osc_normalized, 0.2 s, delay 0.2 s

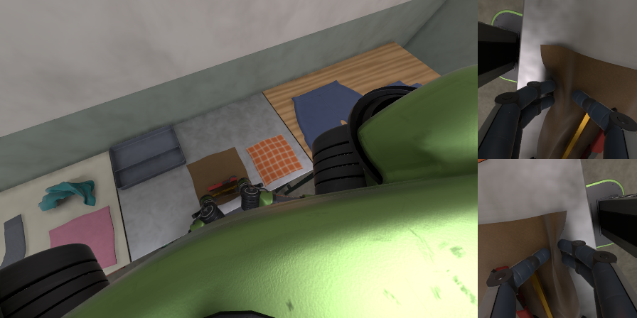R 220 -114 17, 1 0 -100, -99 16 -1, 13, tips 0 -19 146, 12 9 147, -12 13 147. L 216 64 16, 1 0 -100, 98 18 1, 23, tips 0 29 145, 12 -11 146, -12 -10 146. Base. Head -24 67. Camera 83 -24 861, 35 -16 -92, -40 -91 0

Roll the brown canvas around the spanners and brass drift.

[0.000, 0.000, 0.000, 0.000, 0.000, 0.000, 1.00, 0.000, 0.015, 0.001, 0.000, -0.017, 0.000, 0.000, -0.017, 0.000, 0.000, 0.000, 0.000, 0.000, 0.000, 0.000, 0.72, 0.000, 0.007, 0.001, 0.000, 0.013, 0.000, 0.000, 0.013, 0.000, 0.000, 0.000, 0.000, 0.000, 0.000]
